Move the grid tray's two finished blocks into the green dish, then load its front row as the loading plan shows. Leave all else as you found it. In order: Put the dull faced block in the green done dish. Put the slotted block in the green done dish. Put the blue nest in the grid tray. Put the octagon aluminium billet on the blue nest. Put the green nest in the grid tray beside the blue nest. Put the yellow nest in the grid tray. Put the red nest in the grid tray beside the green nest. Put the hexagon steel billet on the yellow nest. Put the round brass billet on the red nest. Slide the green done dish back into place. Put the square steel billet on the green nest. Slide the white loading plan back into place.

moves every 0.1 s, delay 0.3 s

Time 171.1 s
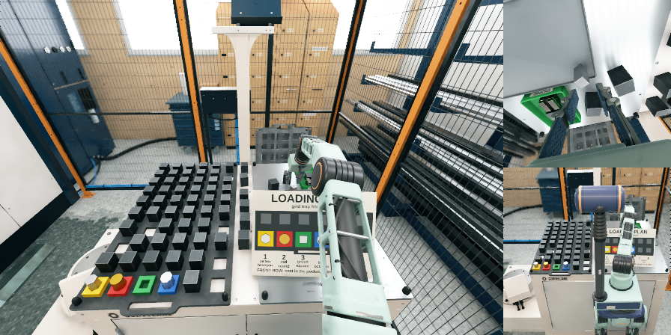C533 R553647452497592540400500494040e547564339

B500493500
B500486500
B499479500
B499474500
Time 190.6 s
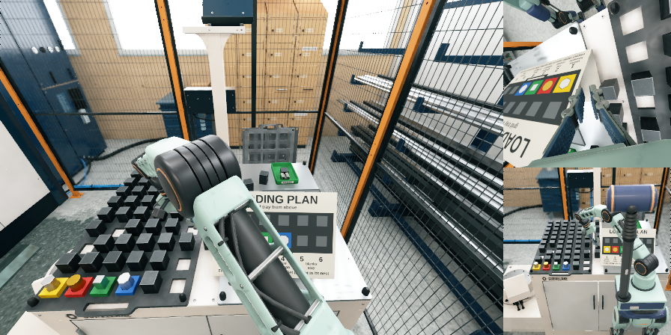C533 R459633366543591498410543504014e481537305

R511500500
R511500500
R510500500
R510500501
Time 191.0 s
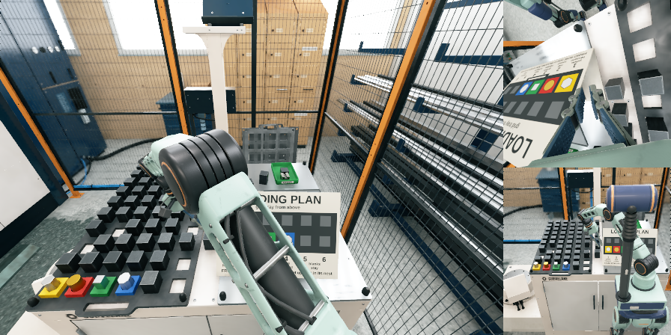C533 R464633366542591498410542503014e483534304

R510500500
R508499500
R505500500
R503500500
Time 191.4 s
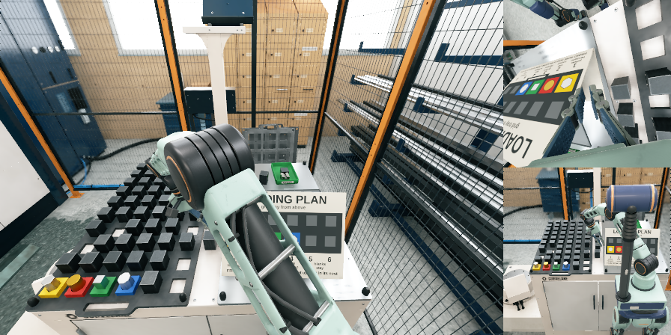C533 R468633366542591498410543504014e486532304

hold
hold
hold
R495500500
